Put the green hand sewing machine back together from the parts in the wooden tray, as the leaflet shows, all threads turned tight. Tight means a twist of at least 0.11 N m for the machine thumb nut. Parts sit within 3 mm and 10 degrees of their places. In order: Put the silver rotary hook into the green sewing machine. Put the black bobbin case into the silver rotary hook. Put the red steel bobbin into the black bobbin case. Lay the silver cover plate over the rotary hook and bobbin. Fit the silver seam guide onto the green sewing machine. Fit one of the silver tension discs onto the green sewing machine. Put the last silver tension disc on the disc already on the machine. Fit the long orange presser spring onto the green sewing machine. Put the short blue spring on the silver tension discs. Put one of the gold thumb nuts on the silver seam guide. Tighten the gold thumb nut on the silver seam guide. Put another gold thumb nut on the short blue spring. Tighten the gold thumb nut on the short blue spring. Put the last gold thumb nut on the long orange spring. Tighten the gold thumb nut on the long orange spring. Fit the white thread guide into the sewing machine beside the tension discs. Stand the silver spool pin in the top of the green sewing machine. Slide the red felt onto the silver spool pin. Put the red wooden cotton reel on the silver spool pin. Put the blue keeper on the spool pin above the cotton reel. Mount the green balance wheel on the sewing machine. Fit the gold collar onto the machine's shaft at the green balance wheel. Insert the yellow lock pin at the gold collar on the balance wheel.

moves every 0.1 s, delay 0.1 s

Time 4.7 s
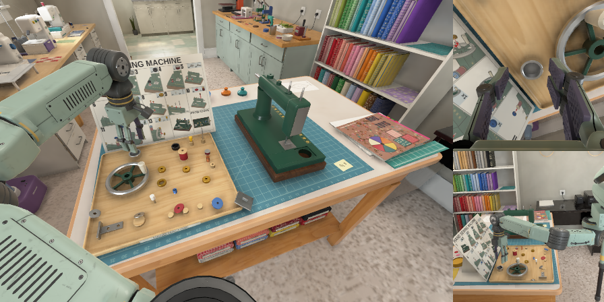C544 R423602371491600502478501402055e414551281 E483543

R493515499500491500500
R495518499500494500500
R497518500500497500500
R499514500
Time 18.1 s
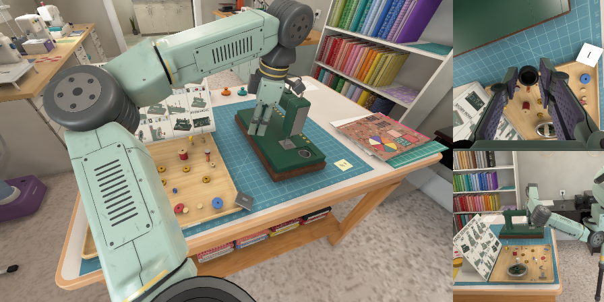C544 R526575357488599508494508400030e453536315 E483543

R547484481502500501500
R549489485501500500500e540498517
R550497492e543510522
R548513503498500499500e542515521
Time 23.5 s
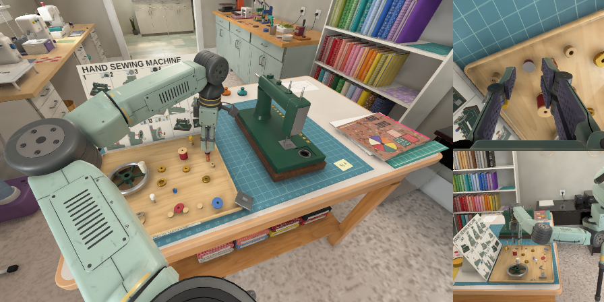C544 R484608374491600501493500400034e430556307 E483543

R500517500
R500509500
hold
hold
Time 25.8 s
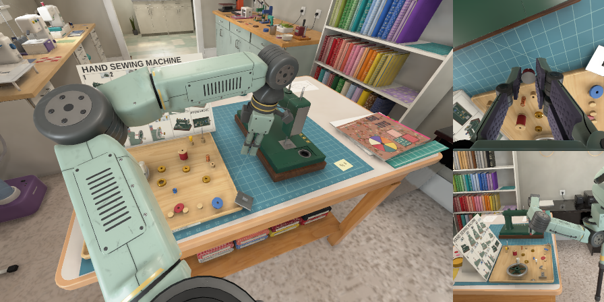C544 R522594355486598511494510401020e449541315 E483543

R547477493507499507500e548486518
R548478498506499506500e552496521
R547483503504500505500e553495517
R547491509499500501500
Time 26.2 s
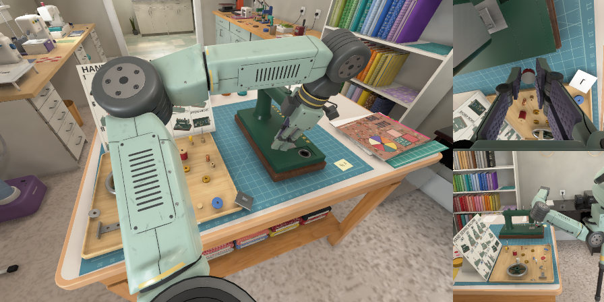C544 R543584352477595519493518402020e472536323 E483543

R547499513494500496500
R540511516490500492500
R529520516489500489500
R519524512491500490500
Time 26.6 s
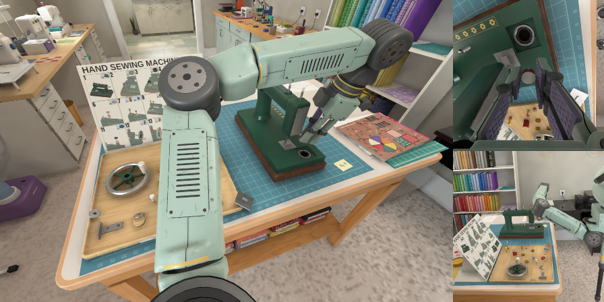C544 R562586357483598509495508400020e487543328 E483543

R510524507494500493500e500515506
R504516504e497506502
hold
hold
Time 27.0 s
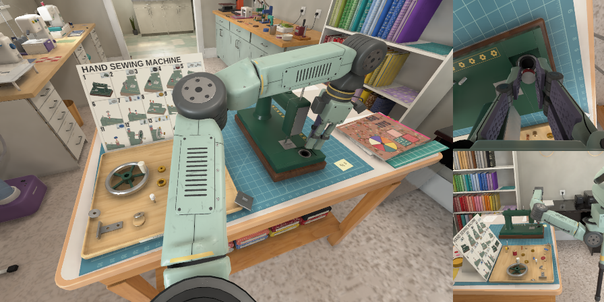C544 R566594360491600501495500400020e487546330 E483543

R500500500
R500501500500500499500
R500508500499500498500
R499515500499500497500
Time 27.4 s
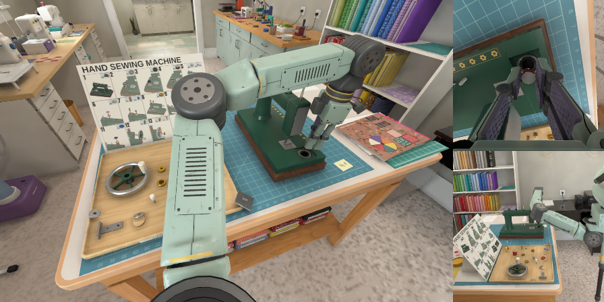C544 R566594360492600501495501400020e486547330 E483543

R499517501
R499514501
R500508500
hold
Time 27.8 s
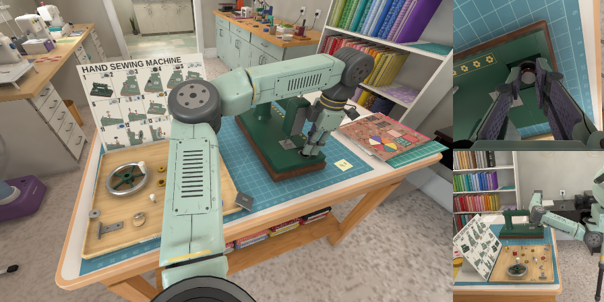C544 R566601360494600500495500400020e484550331 E483543

hold
hold
R500500500499501500507
hold
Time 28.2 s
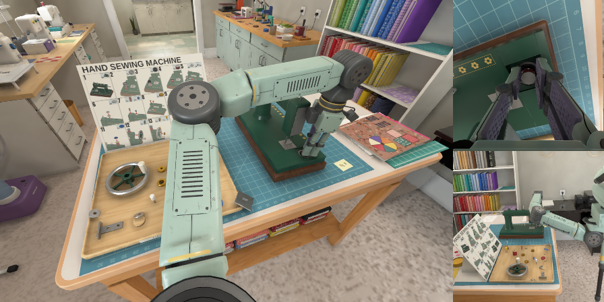C544 R566601360494600500495499400022e484551331 E483543

R500500500500500500500
hold
hold
hold
R501487500
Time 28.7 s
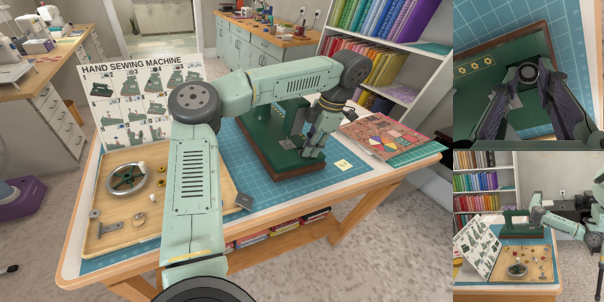C544 R566601360494600500494499400027e484551331 E483543

R501475497
R496480482500502503500
R488491467499504507500
R478502461498505510500
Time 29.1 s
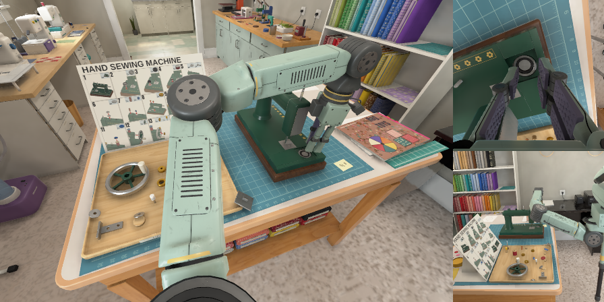C544 R564593355491600500492499400027e484545329 E483543

R469509460497507512500
R460510467496508512500
R453509472495508512500
R452508474494508512500
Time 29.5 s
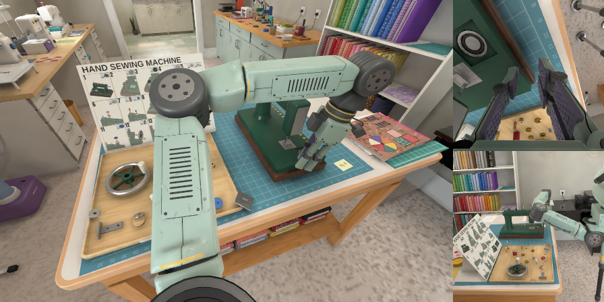C544 R549597339474597499482494402027e474543327 E483543

R452509474494508512500
R451509475494507512500
R453508477494507512500
R458507481495506510500
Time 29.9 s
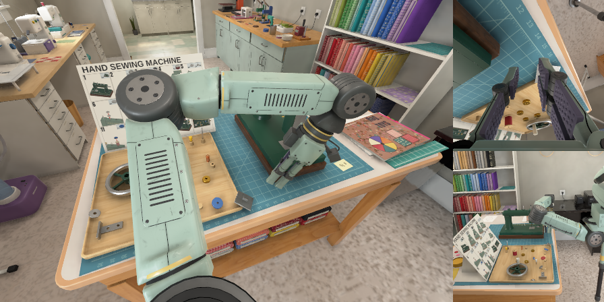C544 R528600328457590496473483405027e463543323 E483543

R468505487496503508500
R482502493497501505500
hold
hold
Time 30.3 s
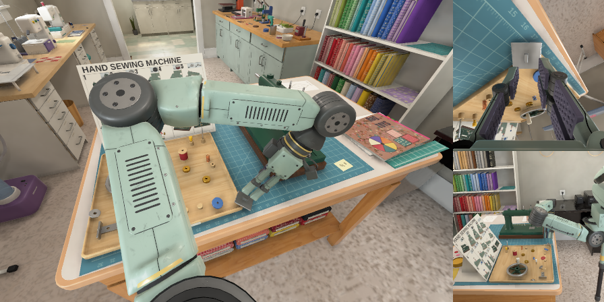C544 R517602324449586494470476408027e458543321 E483543

hold
R498509499501502500493
R496518498502503500500
R496519498502502499500
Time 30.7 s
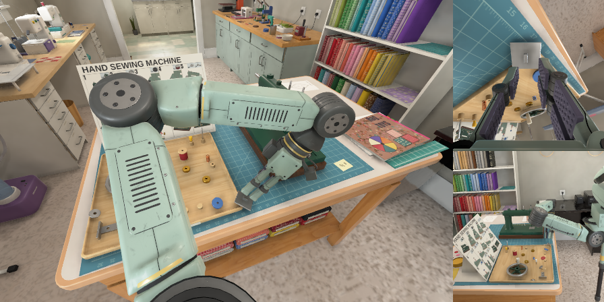C544 R516605323449586496469477408026e457544322 E483543

R497515499
R498512499
R498510499
R499506500
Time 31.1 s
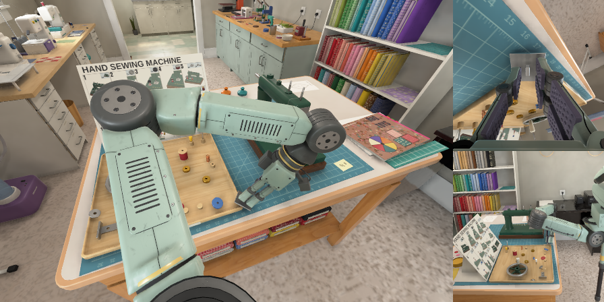C544 R515611323449586497468478408020e456547322 E483543

hold
hold
R500500500500500500490
R500500500500500500490
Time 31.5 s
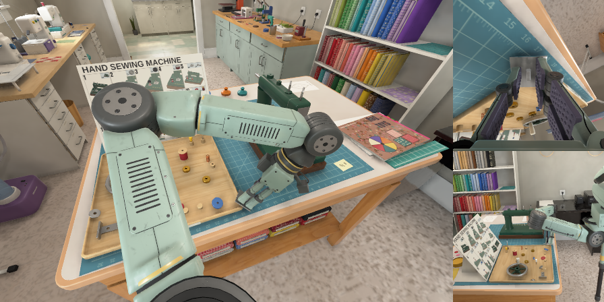C544 R515612323449586497468478408020e456547322 E483543

R500500500500500500491
R500500500500500500487
hold
hold
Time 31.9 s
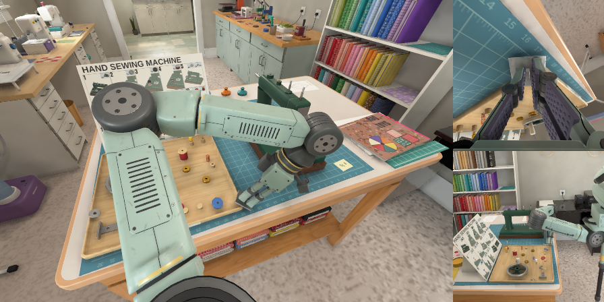C544 R515612323449586497468478408006e456547322 E483543

hold
hold
hold
hold
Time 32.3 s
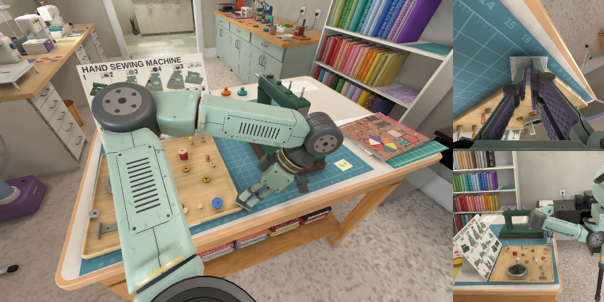C544 R515612323449586497468478408005e456547322 E483543

hold
hold
R504487501500501500500
R510475502500503499500
R522474503500507497500
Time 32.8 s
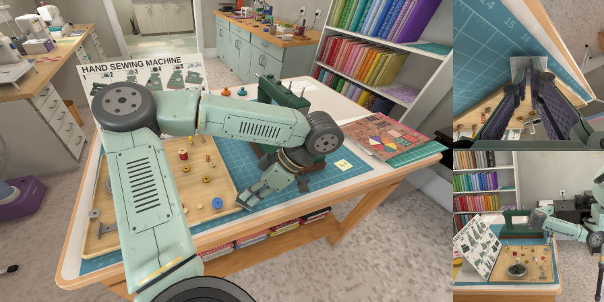C544 R516608323450586498467478408005e457545322 E483543

R533481506499512494500
R537486509499515493500
R537488511500516493500
R534490513501516494500
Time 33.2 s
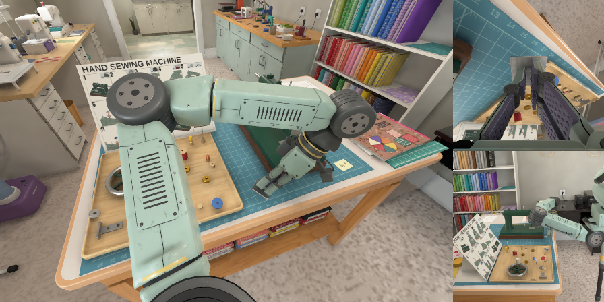C544 R530600326457590505448481417005e467544325 E483543

R531491516501517495500
R529493519500517495500
R528494521500517494500
R527496523501517494500e511501503
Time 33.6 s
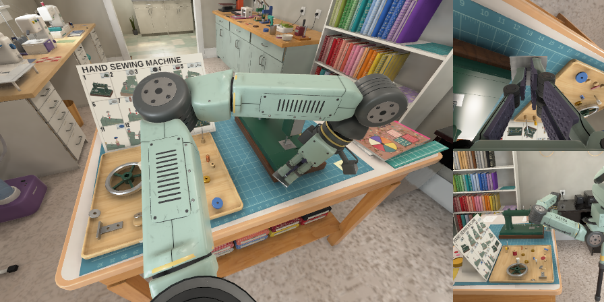C544 R544596333467593515428485433005e474546328 E483543

R526498525501516495500e509491498
R525497527501516495500e508494499
R524496530502517495500e507502502
R522495534502516495500
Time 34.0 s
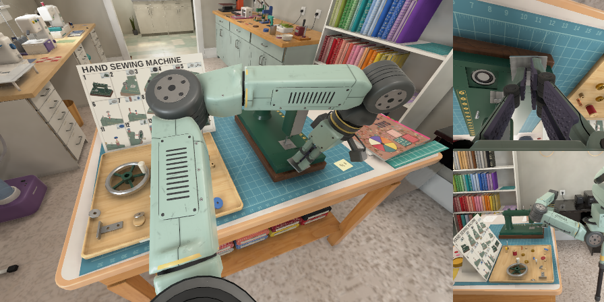C544 R556594345479595522412492453005e479545329 E483543

R520496534502515495500
R514504527503512496500
R508511518503508497500
R504508509
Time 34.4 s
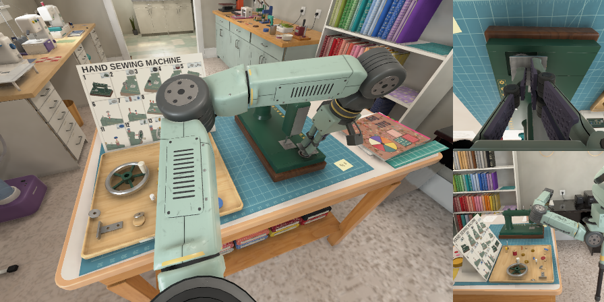C544 R564595357490595528404498471005e480548330 E483543

R501503503
hold
hold
R499504500
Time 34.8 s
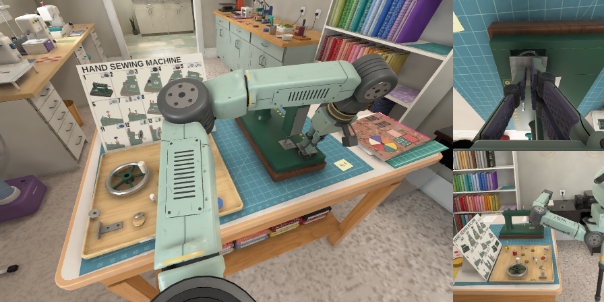C544 R564596359491595529404499473005e480549330 E483543

R499507500
R499507500
R500506499
R500505499
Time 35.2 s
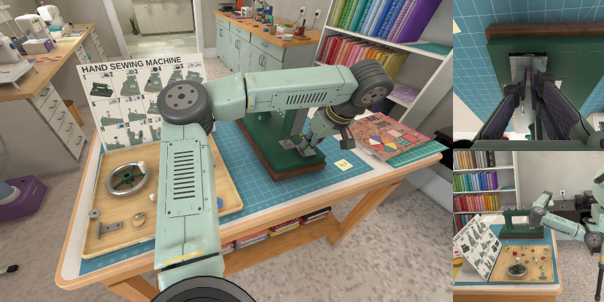C544 R564599359491595529404500473005e480550331 E483543

R500504500
R500504499
R500503498
hold
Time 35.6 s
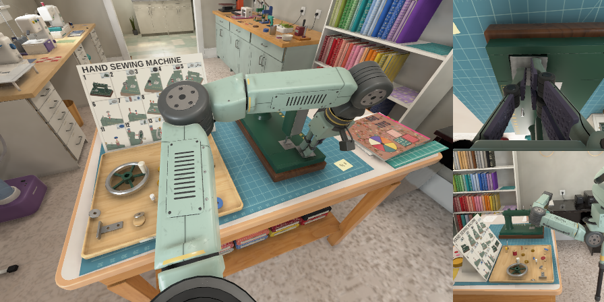C544 R564600358491595529404499473005e480550331 E483543

R501503498499500499500
R500503499496500498500
R500504500493501497500
R500504501491501497500
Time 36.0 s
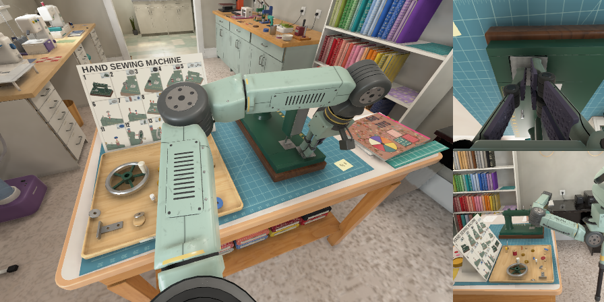C544 R564600358493597524404500473005e479552331 E483543

R500504501491500497500
hold
hold
R500502499500501500500
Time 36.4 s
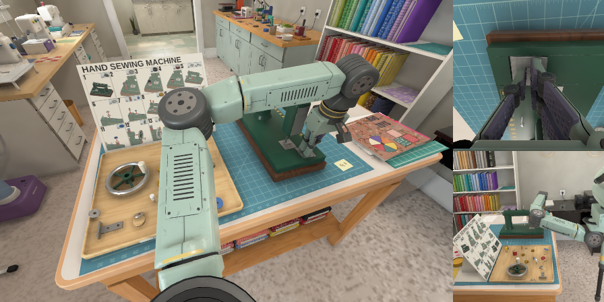C544 R564600359495599516404500473005e479554332 E483543

hold
hold
R500502499500500500510
hold
hold
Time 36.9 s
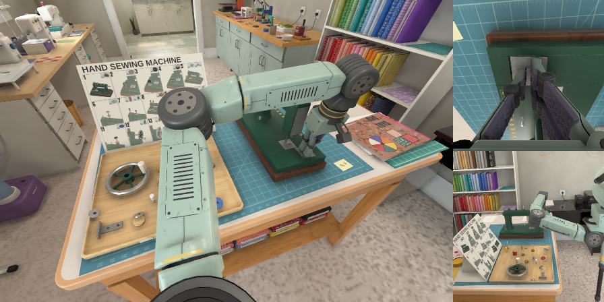C544 R564600359495599516404500473008e479554332 E483543

hold
R500503500
hold
hold
R499501500
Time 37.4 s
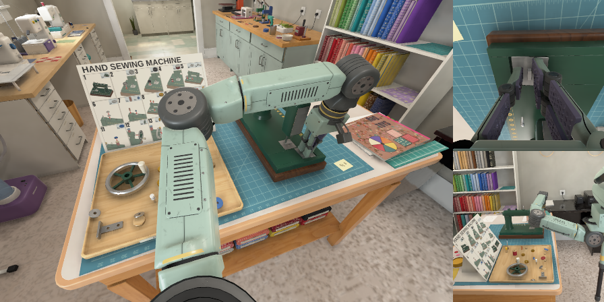C544 R564600359496599516404500473015e479554332 E483543

R499500500
R501500500
R503500501
R503500501
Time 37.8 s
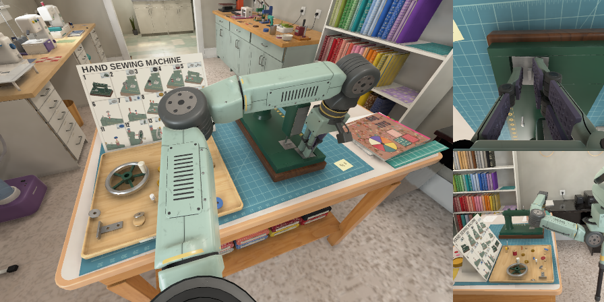C544 R565600359496599516404500473016e480554332 E483543

R502501501
hold
R501501500
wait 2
R501500501
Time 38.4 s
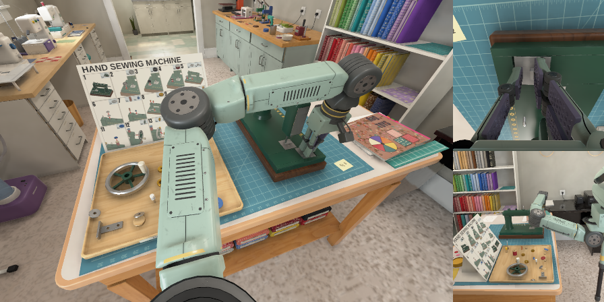C544 R565600359495599516404500473016e480554332 E483543

R502500501
R502501501
hold
hold
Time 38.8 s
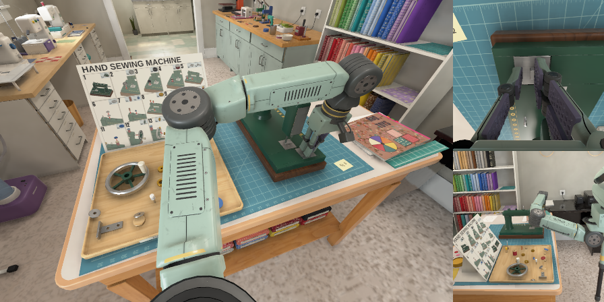C544 R566600359495599516404500473016e481554332 E483543

R498489499
R492480496
R475484489
R458494483
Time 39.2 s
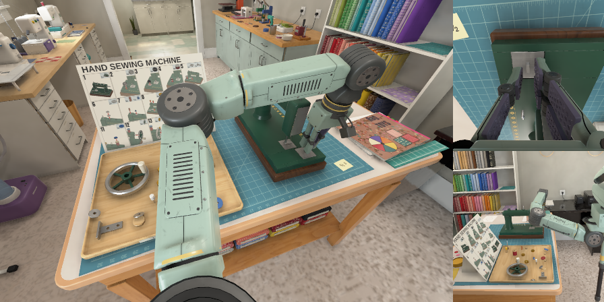C544 R560594357496599516404500473016e476551330 E483543

R450501479
R448505478500499500500
R449506478
R448506478
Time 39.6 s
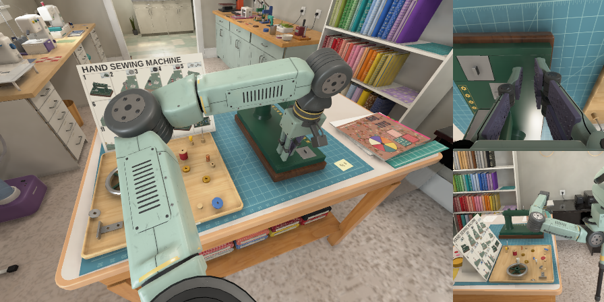C544 R538596348496598517404501473016e453552323 E483543

R448505479e452497467
R446504479e451496461
R448503478498499500500
R448503478
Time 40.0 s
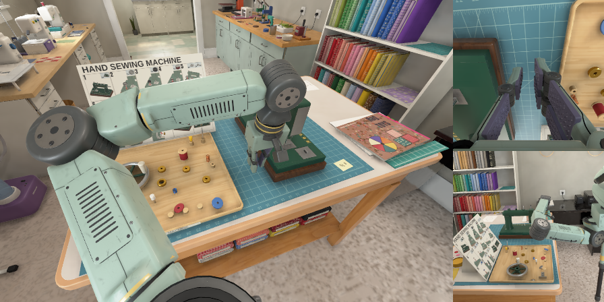C544 R515598339496599517404501472016e431554307 E483543

R448503479e461499449
R447502478499499501500e463498443
R447502477e467507443
R447503478e471505436
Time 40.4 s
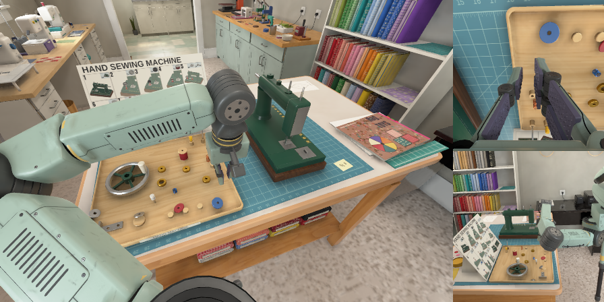C544 R492598330496599516404501471016e414556283 E483543

R448503478e476507434
R449503477e482508432
R450504477500499501500e489507432
R449503477e493515435
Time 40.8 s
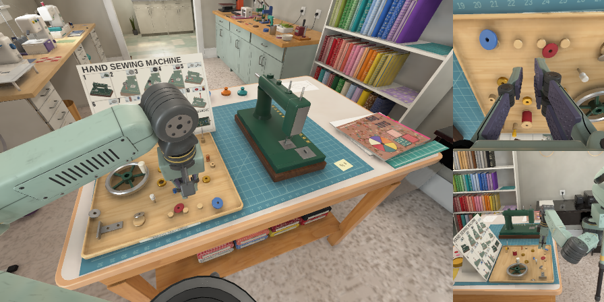C544 R469600320496599516404501471016e405559252 E483543

R450503478e499514437
R448504477e505510435
R449504477500499501500e509511441
R450503478e514505445
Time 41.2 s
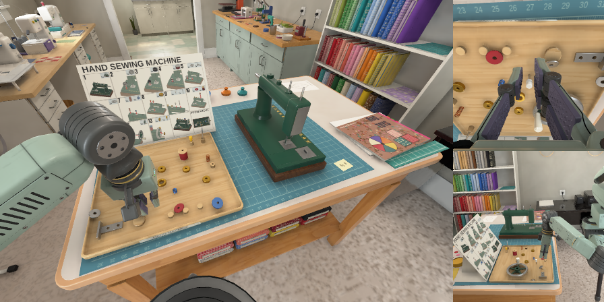C544 R446602310496599517405501470016e406566225 E483543

R449503478e516505451
R450503478500499501500e514514461
R458503482e511513474
R467502486e508509483
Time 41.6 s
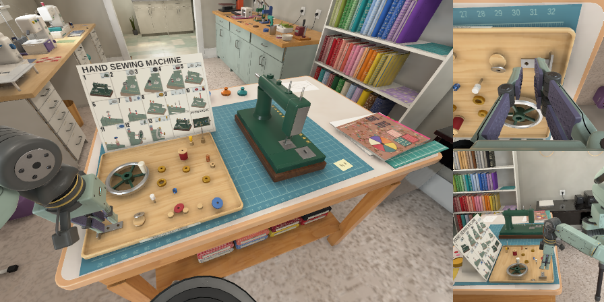C544 R425603301495598517405501469016e412571206 E483543

R481501493
hold
R500500500
hold
